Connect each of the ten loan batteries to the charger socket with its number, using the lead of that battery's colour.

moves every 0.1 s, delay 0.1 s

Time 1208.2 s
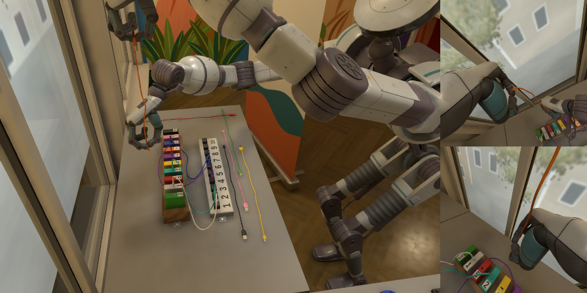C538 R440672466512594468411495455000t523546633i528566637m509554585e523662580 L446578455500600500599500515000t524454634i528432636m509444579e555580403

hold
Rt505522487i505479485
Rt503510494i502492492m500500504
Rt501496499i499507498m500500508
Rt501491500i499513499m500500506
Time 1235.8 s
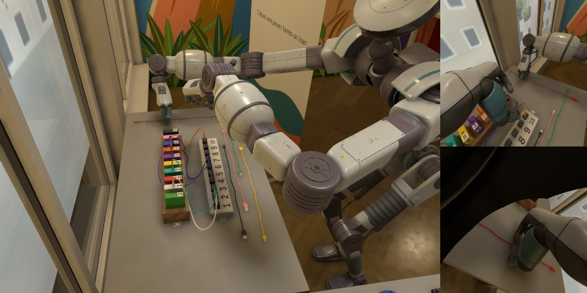C538 R439719581500600500518500402006t524540634i526577636m508554593e538667617 L483664522514592536589504455011t524464634i526420635m508446593e553637390

R500506499
R500506500
R500506501
R500500501
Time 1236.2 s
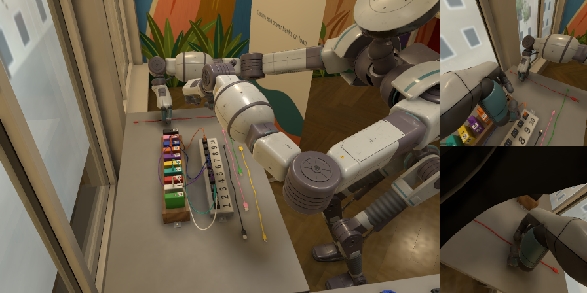C538 R439721580500600500518500402005t524540634i526577635m508554593e538668617 L483664521514592536589504455011t524464634i526420635m508446593e553637390

hold
hold
R500500500
hold
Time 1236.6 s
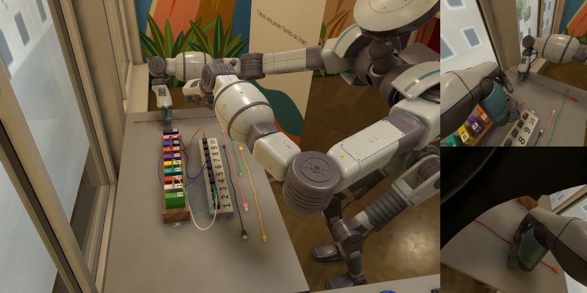C538 R439721581500600500518500402005t524540634i526577635m508554593e538668617 L483664521514592536589504455011t524464634i526420635m508446593e553637390

hold
Rt500503500i500497500
Rt500505500i501495500
hold
Rt500504500i501495500
Rt500503500i500495500
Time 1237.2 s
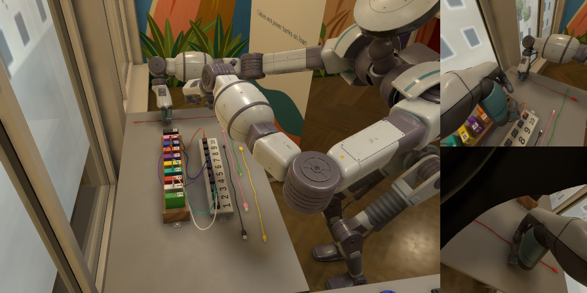C538 R439721581500600500518500402000t524544634i527572635m508554593e538668617 L483664521514592536589504455011t524464634i526420635m508446593e553637390

Rt500503500i500495500
Rt500504499i500495500
R500501500t500504500i501495500
Rt500504500i501495500
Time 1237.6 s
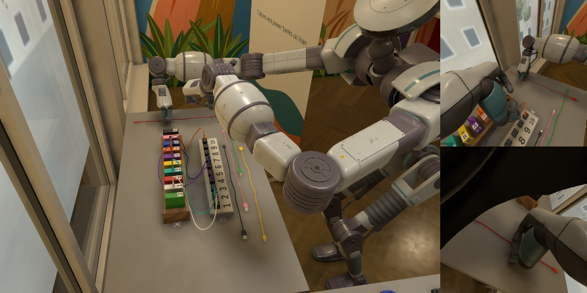C538 R439721581500600500518500402000t524548633i528567635m508554593e538668617 L483664521514592536589504455011t524464634i526420635m508446593e553637390

Rt500504500i501495499
Rt500505499
R500502501t500503498i500497498m500500499
Rt501505497i501495497m500500496
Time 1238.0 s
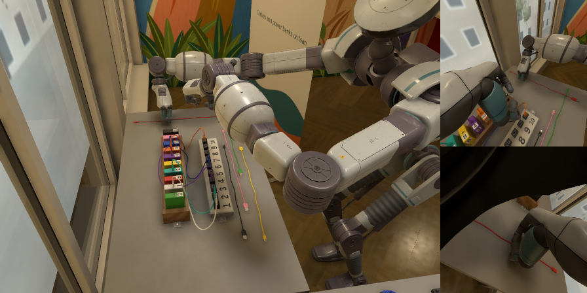C538 R439721581500600500518500402000t524549634i528565636m508554593e538668617 L483664521514592536589504455011t524464634i526420635m508446593e553637390

R500498501t501507495i501493495
R501487501501501500500t501511494i502490494m501500496
R504474502501503500500m501500496
R511464504500506500500i502489494m500500496
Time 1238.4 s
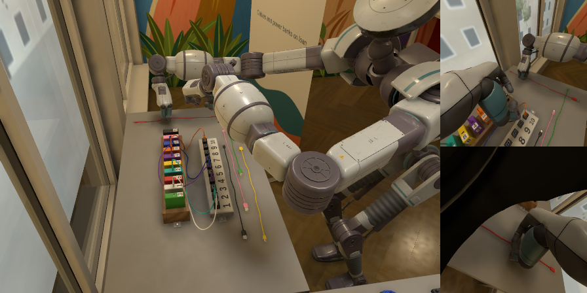C538 R439715581500600501516501401000t524549634i528565636m509554588e539667619 L483664521514592536589504455011t524464634i526420635m508446593e553637390

R519460506499510500500m500500496
R525459510499513500500m500500496
R528460512499515500500m500500496e532495543
R529460512499517500500m500500496e533491542
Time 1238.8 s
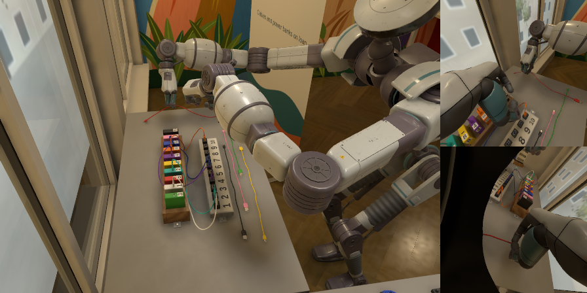C538 R449698585499600501499501400000t524549634i528565636m509555583e549665635 L483664522514592536589504455011t524464634i526420635m508446593e553637390

R530460511499517499500m500500496e533489539
R530460511499516499500m500501497
R530460512499516499500
R529459512499516500500
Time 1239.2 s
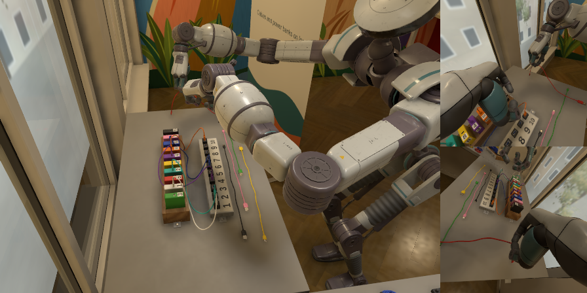C538 R461681590500600502474502403000t524549634i528565636m509555579e563660650 L483664521514592536589504455011t524464634i526420635m508446593e553637390

R527458511499516500500
R524456510499515499500
R519454508499514499500 L499503505
R514452505499513500500 L497510515
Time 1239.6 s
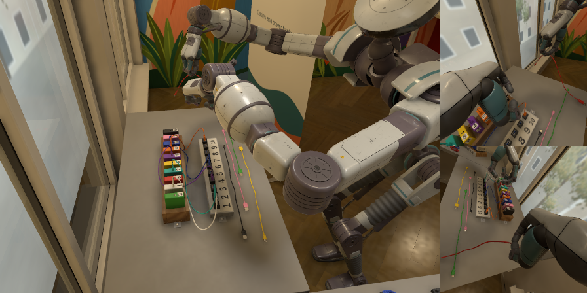C538 R471662594500600501453501412000t524549634i528565636m509556579e572652660 L483664522514592536589504455011t524464634i526420635m508446593e553637390

R509452504499511500500e503480506 L496516525
R505453503499509500500 L496519530
R502458500500507500500 L496519530
R501467494 L496520529
